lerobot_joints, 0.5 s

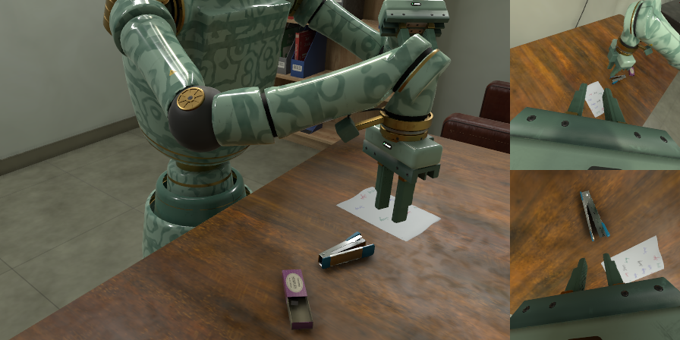R joints 79 26 -54 79 113 -137 31, 609 -187 83, 0 1 -100, -88 47 0, 30. L joints 69 20 -35 122 88 -109 -128, 544 21 257, 51 -61 -61, -77 -64 0, 30. Torso joints 201. Camera 818 -778 445, -56 70 -45, 78 63 1
{"right_j1.pos": 79.5, "right_j2.pos": 25.5, "right_j3.pos": -53.9, "right_j4.pos": 79.0, "right_j5.pos": 113.5, "right_j6.pos": -136.6, "right_j7.pos": 31.0, "right_grip.pos": 28, "left_j1.pos": 68.9, "left_j2.pos": 19.9, "left_j3.pos": -35.1, "left_j4.pos": 121.6, "left_j5.pos": 87.9, "left_j6.pos": -109.1, "left_j7.pos": -127.7, "left_grip.pos": 27, "t1.pos": 200.5}

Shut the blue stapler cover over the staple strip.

{"right_j1.pos": 80.8, "right_j2.pos": 25.7, "right_j3.pos": -54.5, "right_j4.pos": 78.8, "right_j5.pos": 115.4, "right_j6.pos": -137.4, "right_j7.pos": 31.9, "right_grip.pos": 28, "left_j1.pos": 69.0, "left_j2.pos": 19.9, "left_j3.pos": -35.1, "left_j4.pos": 121.6, "left_j5.pos": 87.9, "left_j6.pos": -109.1, "left_j7.pos": -127.6, "left_grip.pos": 27, "t1.pos": 200.5}
